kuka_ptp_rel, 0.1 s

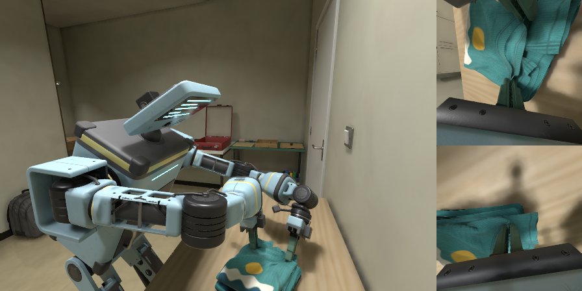R joints 116 1 -100 87 -97 83 99, 471 58 843, 10 -6 -99, 22 97 -4, 6. L joints 98 15 -69 55 104 -81 -166, 591 24 847, -24 -60 -76, 26 72 -64, 3. Torso joints 390. Base. Camera 553 -599 1346, -30 93 -20, 95 30 -2

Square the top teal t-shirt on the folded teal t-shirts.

R: PTP_REL {A1 -0.01, A2 0.49, A3 0.08, A4 0.55, A5 -0.09, A6 -0.26, A7 0.09}
R: GRIP(7.3)
L: PTP_REL {A1 0.03, A2 -0.05, A3 0.00, A4 0.10, A5 -0.04, A6 0.02, A7 0.15}
L: GRIP(4.9)
